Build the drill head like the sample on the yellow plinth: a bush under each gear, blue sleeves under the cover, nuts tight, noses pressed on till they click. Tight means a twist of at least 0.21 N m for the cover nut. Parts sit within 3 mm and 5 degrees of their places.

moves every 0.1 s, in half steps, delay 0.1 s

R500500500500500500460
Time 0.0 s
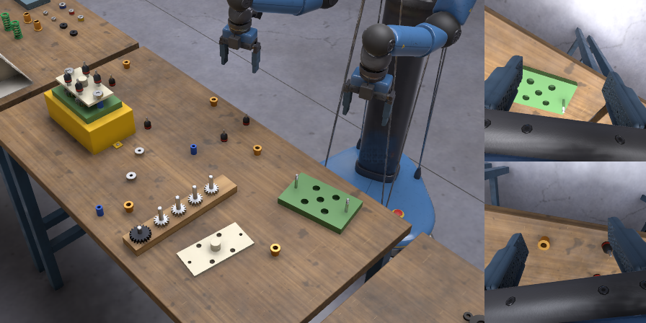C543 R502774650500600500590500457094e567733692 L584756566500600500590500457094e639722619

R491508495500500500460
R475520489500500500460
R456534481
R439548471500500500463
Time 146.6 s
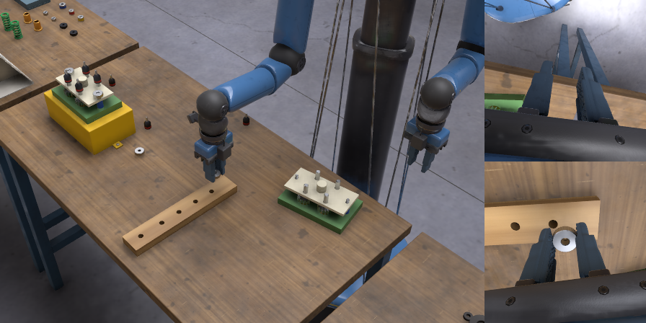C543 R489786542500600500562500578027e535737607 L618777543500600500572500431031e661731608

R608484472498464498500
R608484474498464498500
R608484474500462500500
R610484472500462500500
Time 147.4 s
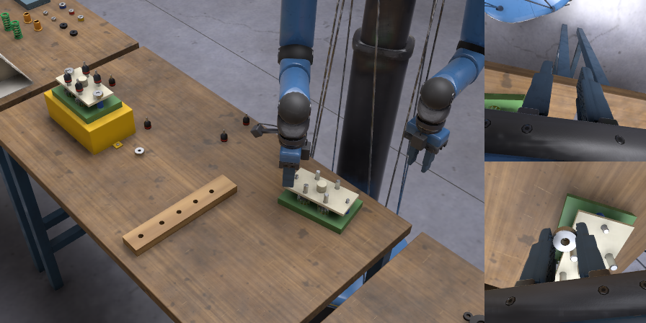C543 R536779531499600500511500599027e540737609 L618777543500600500572500431031e661731608

R610502472500462498500
R606502472500464498500
R595506474500468498500
R571514480500476498500
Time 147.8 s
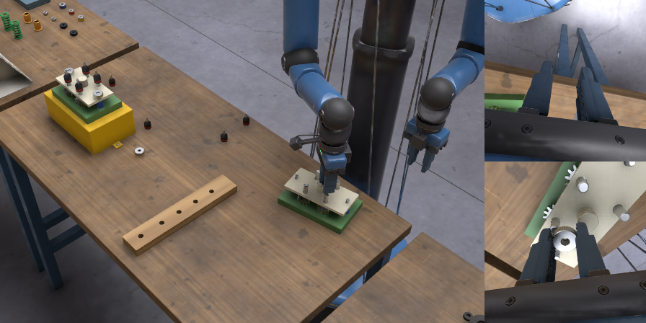C543 R560779525499600500482500598027e543736601 L618777543500600500572500431031e661731608

R544518487500486498500
R521512494
R506504499498498500500
hold
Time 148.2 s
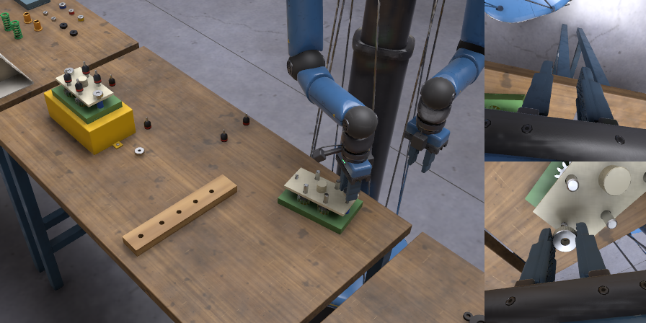C543 R570782522500600501470499596027e546735597 L618777542500600500572500431031e661731608

hold
R500508500
R500516498
R498518498
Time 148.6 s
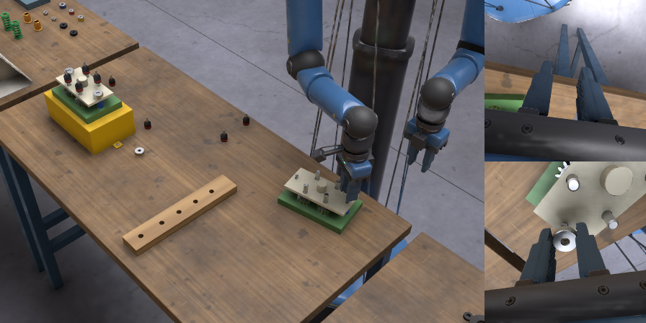C543 R570783522500600500470500595027e546735597 L618777543500600500572500431031e661731608

R498518500
R500516502
R500512500
R500506500
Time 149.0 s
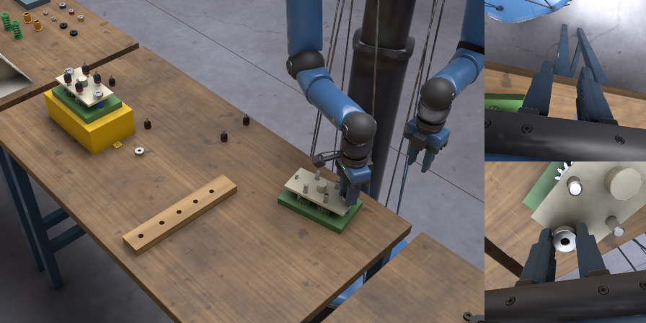C543 R570787522500600500470500595027e546736598 L618777543500600500572500431031e661731608

hold
hold
R500502500500544500500
R500502500500590500500
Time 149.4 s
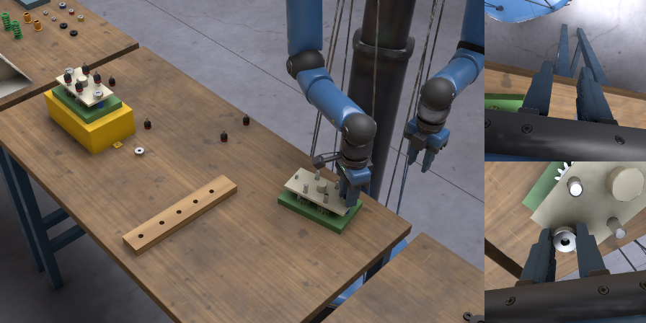C543 R570787522500600500474500597027e546736598 L618777543500600500572500431031e661731608

R500502500500606500500
R500502500500606498500
R500502500500606498500
R500502500500606500500
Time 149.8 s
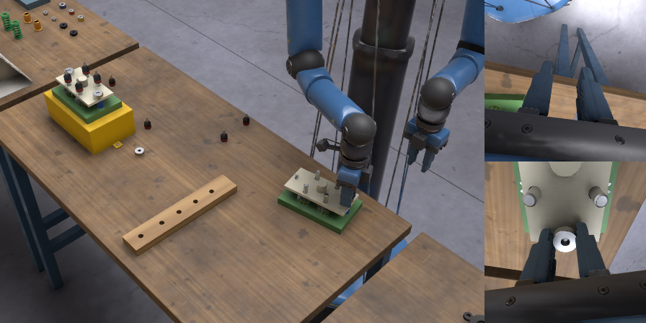C543 R570787522500600500550500587027e546736598 L618777543500600500572500431031e661731608

R500502500502606500500
R500502500500608500500
R500502500500608500500
R500502500500608498500
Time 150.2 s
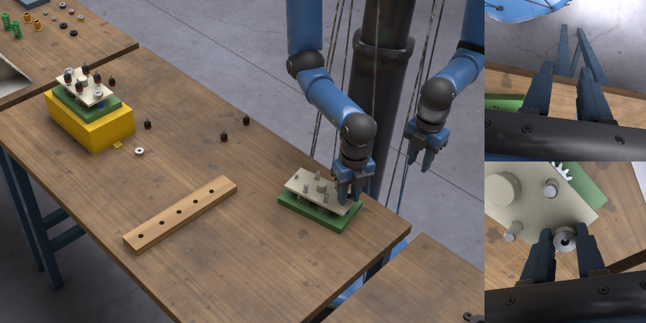C543 R571787522500600500597500524027e546736598 L618777543500600500572500431031e661731608

R500502500500606500500
R500502500500606500500
R500502498500608498500
R500502498500608500500
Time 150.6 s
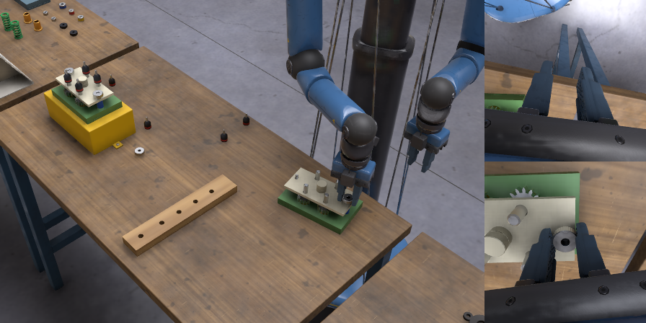C543 R571788522500600500585500447027e546736598 L618777543500600500572500431031e661731608

R500502498500606500500
R500502498500606500500
R500502498500606500500
R500502498500608500500
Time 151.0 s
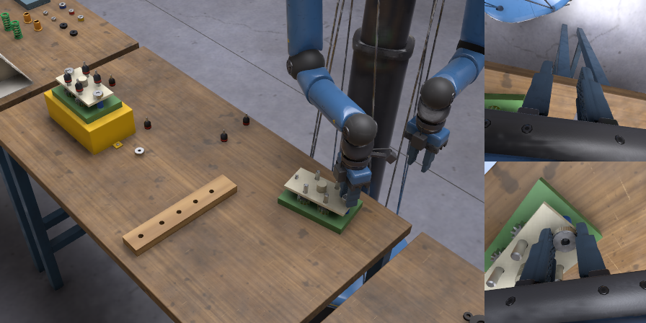C543 R571788522500600500521500402027e546735597 L618777543500600500572500431031e661731608

R500502498500608500500
R500502498500606500500
R498502500500606500500
R498502500500602500510
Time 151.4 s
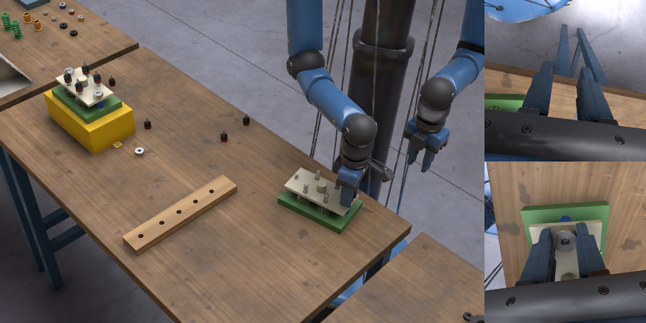C543 R571788522500600500444500417027e546735597 L618777543500600500572500431031e661731608

R500502500500574500506
R500502500500540500500
R500502500500516500500
hold
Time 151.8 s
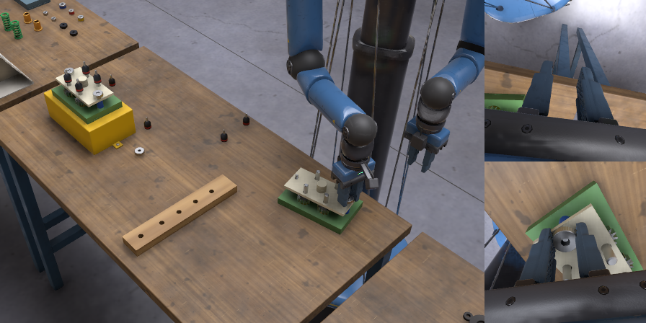C543 R571788522500600500413500451027e546735597 L618777543500600500572500431031e661731608

hold
hold
hold
hold
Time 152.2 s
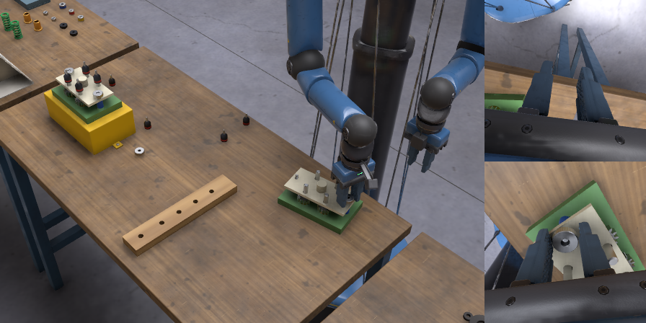C543 R571788522500600500413500451033e546736597 L618777543500600500572500431031e661731608

hold
R500498500500454500500
R500498500500408500500
R500498500500394500500
R500498500500392500500
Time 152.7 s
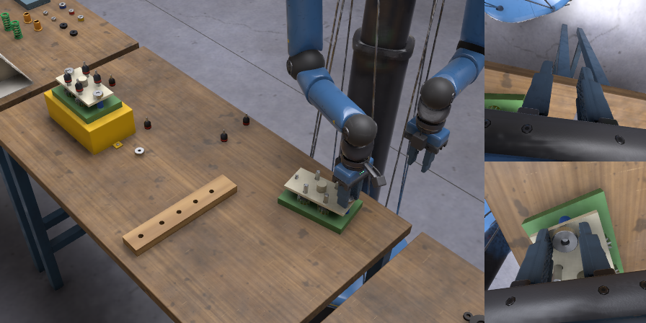C543 R571788522500600500434500425033e546735597 L618777543500600500572500431031e661731608

R500498500500390500500
R500498500500390500500
R500500502500392500500
R500500502500392500500
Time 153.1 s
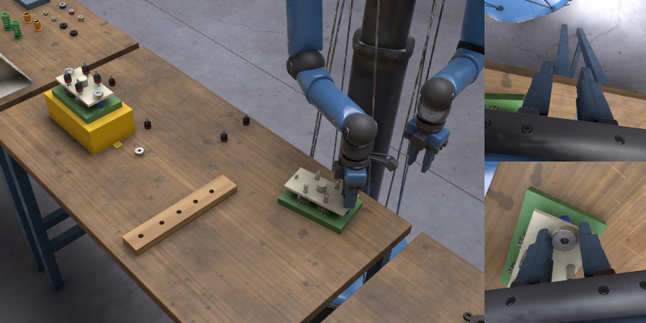C543 R571787522500600500521500402033e546736598 L618777543500600500572500431031e661731608

R500500500500390500500
R500500500500390500500
R500500500500392500500
R500500500500392500500
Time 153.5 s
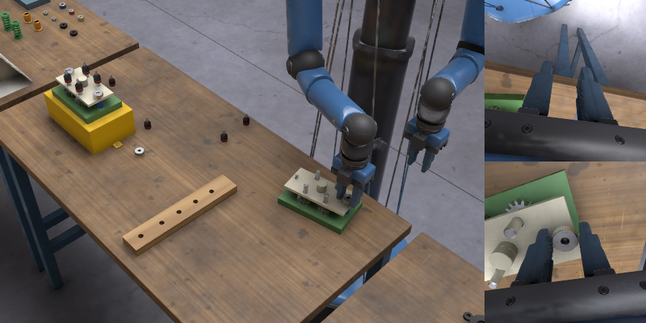C543 R571788522500600500586500450033e546736598 L618777543500600500572500431031e661731608

R500500500500390500500
R500500500500390500500
R500498500500392500500
R500498500500392500500
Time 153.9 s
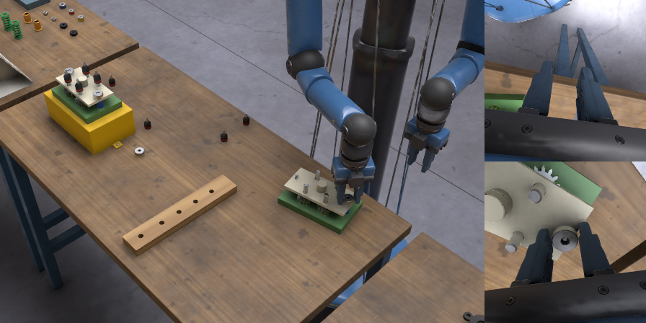C543 R571788522500600500598500520033e546736598 L618777543500600500572500431031e661731608

R500500500500392500500
R500500500500390500500
R500500500500390500500
R500500500500392500500
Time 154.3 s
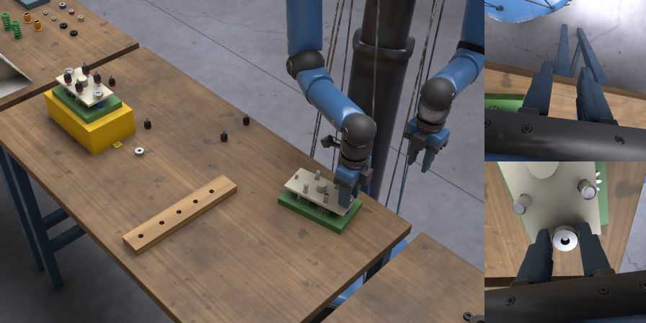C543 R571787522501600500552500586033e546736597 L618777543500600500572500431031e661731608

R500500500500392500500
R500498500498390500500
R498498500498390500500
R500500502500392500500
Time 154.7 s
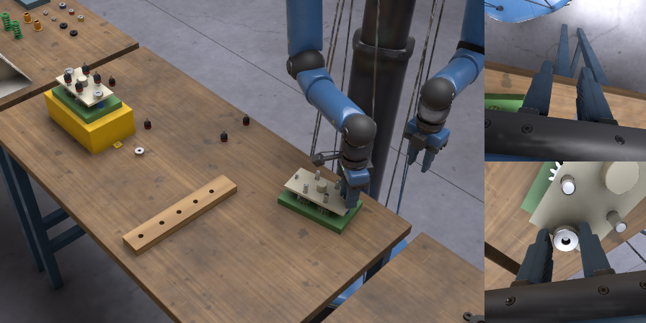C543 R571787522500600500471500596033e546735597 L618777543500600500572500431031e661731608

R500500502500392500500
R500500500500390500500
R500500500500392500500
R500500500498398500467
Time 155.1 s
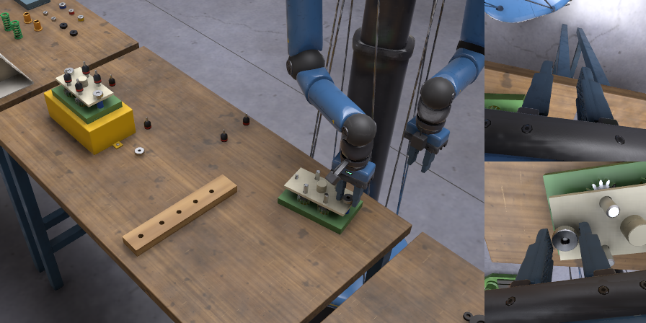C543 R571787522500600501410500543033e546735597 L618777543500600500572500431031e661731608

R500500500498426500500
R500500500500462500500
R500498500500484500500
hold
